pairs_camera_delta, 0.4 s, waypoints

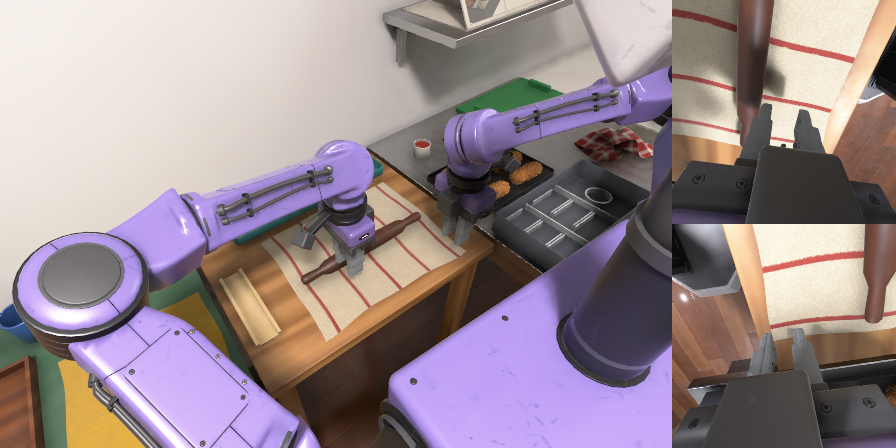R 226 17 731, 7 70 71, -55 -56 62, 21. L 24 67 693, 7 69 72, 56 57 -61, 27. Base. Camera 1399, -7 -70 -71

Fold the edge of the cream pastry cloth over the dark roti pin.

R: position x=+0 y=+0 z=+0 rotation rx=+0.1 ry=-0.1 rz=+0.0 | L: position x=-34 y=+73 z=-61 rotation rx=-0.7 ry=-0.1 rz=+0.2 grip=-5
